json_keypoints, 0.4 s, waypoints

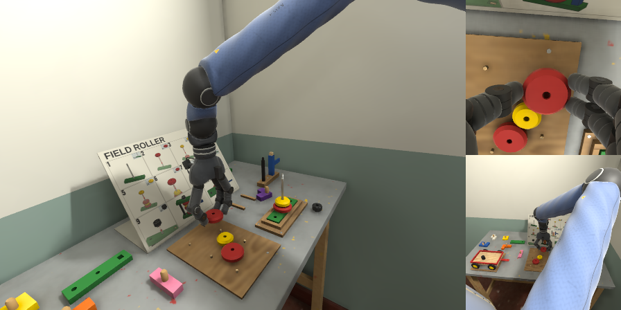R 672 241 64, 0 0 -100, 65 -76 0, 49, tips 0 -34 176, 15 37 178, -15 38 178. Base. Camera 124 276 423, 93 -18 -32, -22 -97 -7
{"arm": {"points": [672.1, 241.1, 183.8, 649.8, 267.6, 63.9, 694.2, 215.3, 63.7], "thumb": [0.0, -34.0, 176.1], "index": [15.2, 36.6, 177.9], "middle": [-15.2, 37.6, 177.9]}, "base": [0.0, 0.0, 0.000]}

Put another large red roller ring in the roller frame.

{"arm": {"points": [677.7, 111.8, 287.5, 659.6, 132.8, 167.6, 694.4, 91.7, 167.3], "thumb": [0.0, -13.7, 169.6], "index": [15.2, 19.2, 174.1], "middle": [-15.2, 20.9, 174.1]}, "base": [0.0, 0.1, 0.001]}
